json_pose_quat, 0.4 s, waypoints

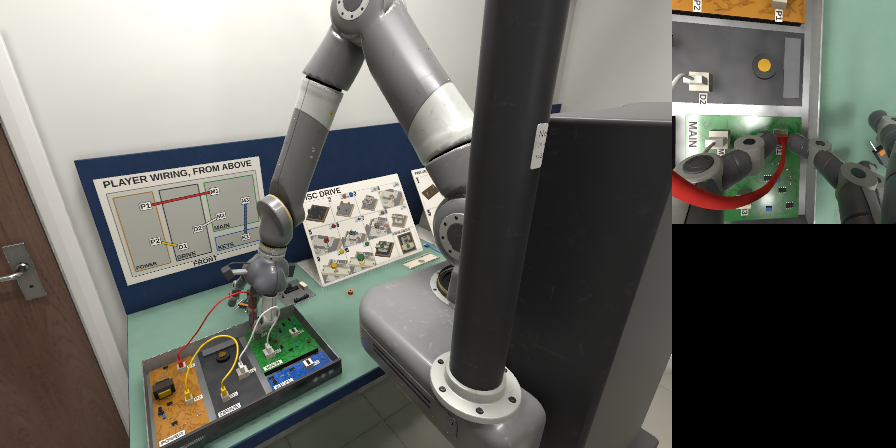R 436 275 888, 9 30 -95, 99 2 10, 9, tips 0 -19 175, 30 93 176, 0 13 178, -30 94 177. Base. Camera -227 402 1380, 82 -44 -37, -49 -87 -5
{"arm": {"position": [0.436, 0.275, 0.888], "rotation": [0.073, -0.686, -0.710, -0.143], "gripper": 0.009, "thumb": [0.000, -0.019, 0.175], "index": [0.030, 0.093, 0.176], "middle": [0.000, 0.013, 0.178], "ring": [-0.030, 0.094, 0.177]}, "base": [0.000, 0.000, 0.000]}

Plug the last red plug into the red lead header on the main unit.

{"arm": {"position": [0.437, 0.274, 0.881], "gripper": 0.000, "thumb": [0.000, -0.011, 0.172], "index": [0.030, 0.094, 0.177], "middle": [0.000, -0.002, 0.172]}}
